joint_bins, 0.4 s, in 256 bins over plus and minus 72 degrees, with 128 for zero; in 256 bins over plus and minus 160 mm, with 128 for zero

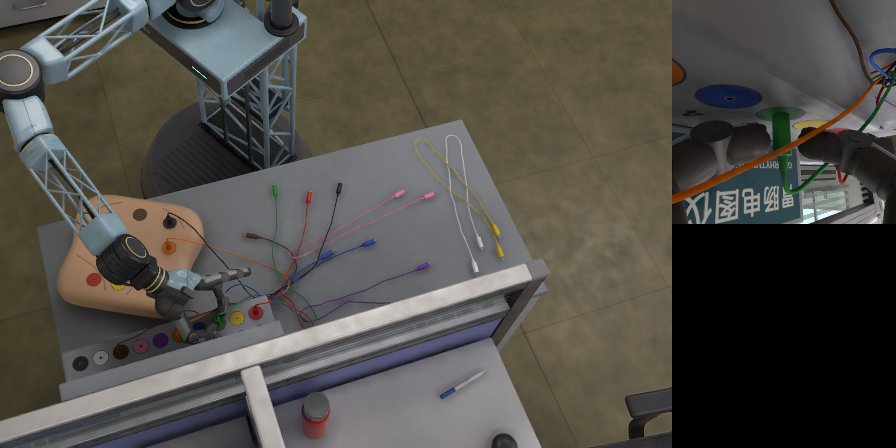R joints 5 86 77 88 -50 42 -136, 573 623 117, -31 65 -69, -93 -36 8, 17, tips 0 -21 157, 30 121 160, 0 19 160, -30 123 158. Torso joints 543. Base. Camera 952 1187 1811, -39 -28 -88, -67 74 6

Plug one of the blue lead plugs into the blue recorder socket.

129 127 129 129 129 129 128 27 128 129 128 128 127 129 128 128 128 128 128 128 128 128 128 128
